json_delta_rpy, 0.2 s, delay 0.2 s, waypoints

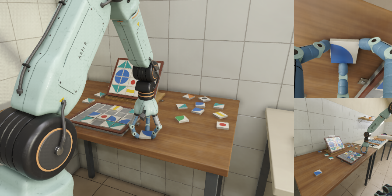R 409 103 17, 0 1 -100, -7 100 1, 51, tips 0 -32 146, 32 19 146, -26 15 147. Base. Camera -171 -405 471, 70 61 -37, 65 -76 -1

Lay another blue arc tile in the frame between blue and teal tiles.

{"arm": {"position": {"x": -21.8, "y": 3.2, "z": 48.2}, "rotation": {"roll": -0.1, "pitch": 0.0, "yaw": -18.7}, "grip": 0.25, "thumb": {"thumb_x": 0.0, "thumb_y": 4.7, "thumb_z": -0.9}, "index": {"index_x": -6.6, "index_y": -4.7, "index_z": -0.9}, "middle": {"middle_x": 5.2, "middle_y": -3.2, "middle_z": -1.4}}}
